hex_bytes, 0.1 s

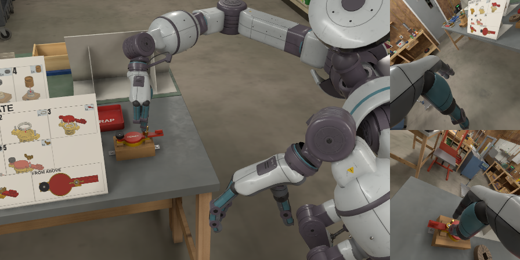R -165 816 1279, -1 100 -4, -3 -4 -100, 8, tips 21 38 153, 23 78 155, 8 54 93. L 120 660 676, 0 100 0, 100 0 1, 119, tips 21 14 152, 30 -130 154, 6 -130 154. Base. Camera 925, 0 55 83, 100 0 0

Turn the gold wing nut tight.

7FE8058337FA81758CEE3800800800800800800800800800800800800800800800000800800800800800800800800800800800800
